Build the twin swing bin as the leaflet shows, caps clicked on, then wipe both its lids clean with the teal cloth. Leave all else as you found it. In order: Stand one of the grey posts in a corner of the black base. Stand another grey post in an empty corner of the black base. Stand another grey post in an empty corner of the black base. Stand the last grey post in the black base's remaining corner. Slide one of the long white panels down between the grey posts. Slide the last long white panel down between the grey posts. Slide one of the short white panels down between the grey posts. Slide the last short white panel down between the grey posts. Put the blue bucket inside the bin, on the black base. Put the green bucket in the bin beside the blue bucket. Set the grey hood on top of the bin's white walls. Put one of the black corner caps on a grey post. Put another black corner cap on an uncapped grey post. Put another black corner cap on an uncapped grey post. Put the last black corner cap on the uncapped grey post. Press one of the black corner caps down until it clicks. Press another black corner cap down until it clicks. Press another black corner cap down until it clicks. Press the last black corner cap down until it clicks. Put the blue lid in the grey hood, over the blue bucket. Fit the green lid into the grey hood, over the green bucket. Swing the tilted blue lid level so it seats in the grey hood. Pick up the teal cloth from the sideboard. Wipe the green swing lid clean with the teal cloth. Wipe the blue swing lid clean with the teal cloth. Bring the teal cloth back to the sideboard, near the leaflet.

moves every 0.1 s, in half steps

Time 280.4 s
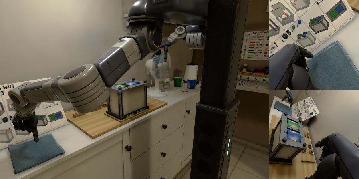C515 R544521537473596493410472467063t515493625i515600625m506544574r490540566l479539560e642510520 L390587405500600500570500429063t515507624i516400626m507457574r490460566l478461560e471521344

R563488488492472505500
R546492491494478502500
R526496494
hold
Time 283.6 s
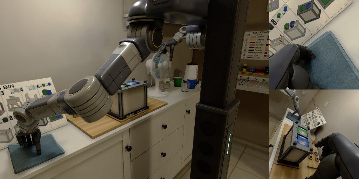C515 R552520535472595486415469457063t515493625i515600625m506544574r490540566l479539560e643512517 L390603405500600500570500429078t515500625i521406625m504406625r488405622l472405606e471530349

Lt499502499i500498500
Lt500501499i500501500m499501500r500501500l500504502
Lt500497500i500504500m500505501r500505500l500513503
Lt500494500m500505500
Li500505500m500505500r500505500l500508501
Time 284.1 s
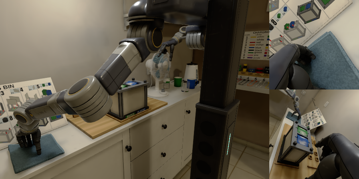C515 R552520535472595486415469457063t515493625i515600625m506544574r490540566l479539560e643512517 L390603405500600500570500429073t515497624i521409625m504410625r488409622l472417609e471530349

Lt500495500i500505500m500505500r500505500l500504500
Lt500495500i500505500m500505500r500505500l500504500
Lt500494500i500505500m500505500r500505500l500504500
Li500505500m500505500r500505500l500504500
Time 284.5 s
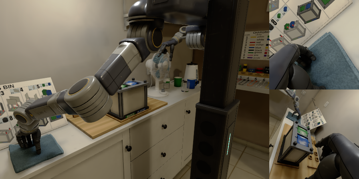C515 R552520535472595486415469457063t515493625i515600625m506544574r490540566l479539560e643512517 L390603405500600500570500429065t515494624i521413625m504414625r488414622l472421609e471530349

Lt500494500i500505500m500505500r500505500l500504500
Lt500495500i500505500m500505500r500505500l500504500
Lt500494500i500505500m500505500r500505500l500504500
Lt500495500i500505500m500505500r500505500l500505500
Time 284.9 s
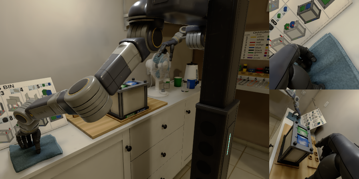C515 R552520535472595486415469457063t515493625i515600625m506544574r490540566l479539560e643512517 L390603405500600500570500429054t515488624i521419625m504420625r488421622l472426609e471530349

Lt500495500i500505500m500505500r500505500l500505500
Lt500495500i500505500m500505500r500505500l500505500
Lt500495500i500505500m500505500r500505500l500505500
Lt500495500i500505500m500505500r500505500l500505500
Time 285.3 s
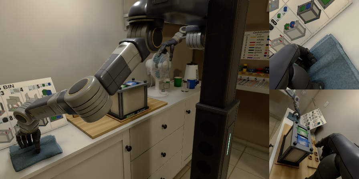C515 R552520535472595486415469457063t515493625i515600625m506544574r490540566l479539560e643512517 L390603405500600500570500429046t515485624i521423625m504425625r488426622l472432609e471530349

Lt500495500i500505500m500505500r500505500l500506500
Lt500495500i500505500m500505500r500505500l501506500
Lt500495500i500505500m500505500r500505500l501506500
Lt500495500i500505500m500505500r500505500l500506500
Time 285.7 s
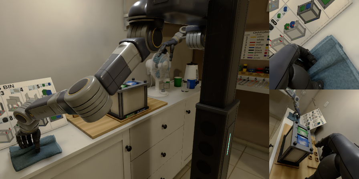C515 R552520535472595486415469457063t515493625i515600625m506544574r490540566l479539560e643512517 L390603405500600500570500429035t515480625i521429625m504431625r488433622l473440609e471529349

Lt500494500i500505500m500505500r500505500l500506500
Lt500494500i500505500m500505500r500505500l500506500
L502502498t500493500i500505500m500505500r500505500l500506500
Lt500493500i500506500m500505500r500505500l500506500
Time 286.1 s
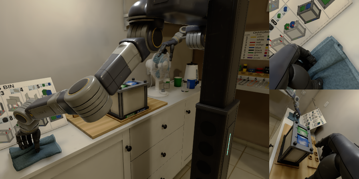C515 R552520535472595486415469457063t515493625i515600625m506544574r490540566l479539560e643512517 L390603405500600500570500429026t515476625i521434626m504436625r488439622l472447610e471529349

Lt500492500i500506500m500505500r500506500l500505500
Lt500491500i500506500m500505500r500506500
Lt500490499i500507500m500505500r500506500
Lt500495499i500507500m500505500r500506499
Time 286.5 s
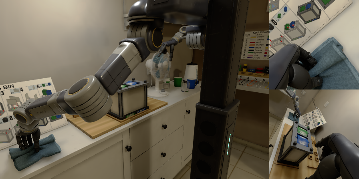C515 R552520535472595486415469457063t515493625i515600625m506544574r490540566l479539560e643512517 L390603405500600500570500429016t515472626i521440626m504441626r488445622l472451610e471529349

Li500508499m500506499r500506499
Lt500496499i500509499m500506500r500506499
Li500509499m500506500r500506500
Li500505499m500506500
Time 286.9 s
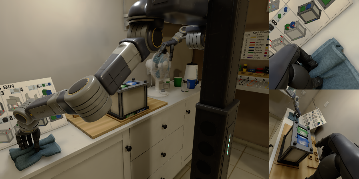C515 R552520535472595486415469457063t515493625i515600625m506544574r490540566l479539560e643512517 L390603405500600500570500429013t515474626i521446627m504446626r487451622l472451610e471529349

Li500502499m500507499
Lt500490498i500502499m500505499
Lt502472492i499513495m500506496
Lt504458483i498521490m501509494
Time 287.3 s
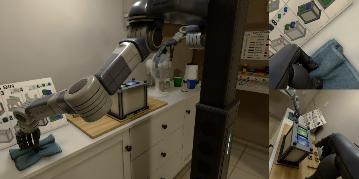C515 R552520535472595486415469457063t515493625i515600625m506544574r490540566l479539560e643512517 L390603405500600500570500429010t515475626i521449626m504449626r487452622l472451610e471529349

Lt506450476i497525487m501512493
Lt506451476
hold
Li497527486
Lt506452476m503513493
hold
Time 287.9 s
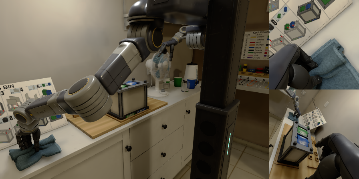C515 R552520535472595486415469457063t515493625i515600625m506544574r490540566l479539560e643512517 L390603405500600500570500429007t515471625i521448626m502449626r487452622l472451610e471529349

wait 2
Lm502514493
hold
L502502498
L502486500
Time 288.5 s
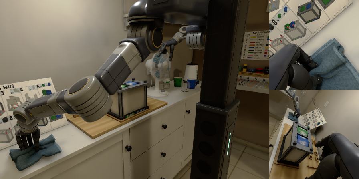C515 R552520535472595486415469457063t515493625i515600625m506544574r490540566l479539560e643512517 L390603405500600500570500429007t515470625i521448626m504448626r487452623l472451610e471529349

L502464500
L502438498
L502420498e498458476
L506414502e496452476
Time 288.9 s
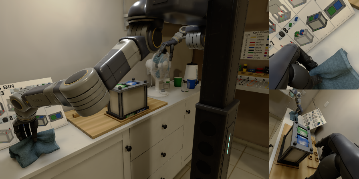C515 R552520535472595486415469457063t515493625i515600625m506544574r490540566l479539560e643512517 L390589405500600500570500429007t515470625i521448626m504448626r487452623l472451610e471524345

L508414505e497454480
L517416513e499456482
L528418524e501456482
L540424535e501460484
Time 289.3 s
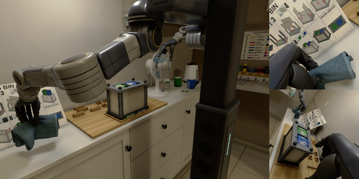C515 R552520535472595486415469457063t515493625i515600625m506544574r490540566l479539560e643512517 L394573408500600500570500429007t515470625i521448626m504448626r487452623l472451610e471514341

L551430547e499462488
L560438556e495464492
L566446560e494472496
L568450562e488472501
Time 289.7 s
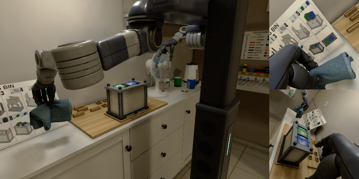C515 R552520535472595486415469457063t515493625i515600625m506544574r490540566l479539560e643512517 L408558422500600500570500429007t515470625i521448626m504448626r487452623l472451610e471506339

L568450564e480470505
L568450564e473474514
L568450562e467474520
L568450562e462472525
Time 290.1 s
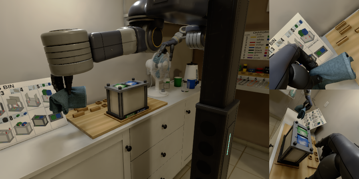C515 R552520535472595486415469457063t515493625i515600625m506544574r490540566l479539560e643512517 L423547436500600500570500429007t515470625i521448626m504448626r487452623l472451610e466500341

L568450562e454470535
L568448562e449466543
L568450562e443460554
L570452562e444458562
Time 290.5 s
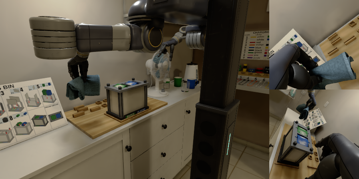C515 R552520535472595486415469457063t515493625i515600625m506544574r490540566l479539560e643512517 L436537448500600500570500429007t515470625i521448626m504448626r487452623l472451610e455492350

L572456561e445456576
L574460561
L578464561
L582472561e451472613
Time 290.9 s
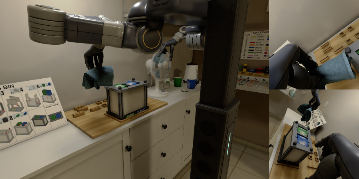C515 R552520535472595486415469457063t515493625i515600625m506544574r490540566l479539560e643513517 L452528462500600500570500429007t515470625i521448626m504448626r487452623l472451610e443483369

L586478558e458486629
L586484556
L586488556
L586494554
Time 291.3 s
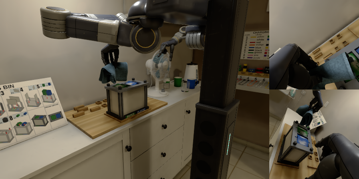C515 R552520535472595486415469457063t515493625i515600625m506544574r490540566l479539560e643512517 L472525477500600500570500429007t515470625i521448626m504448626r487452623l472451610e436478398

L584502551e514474627
L565526538e517492599
L542554523e512512567
L519570509e504528538
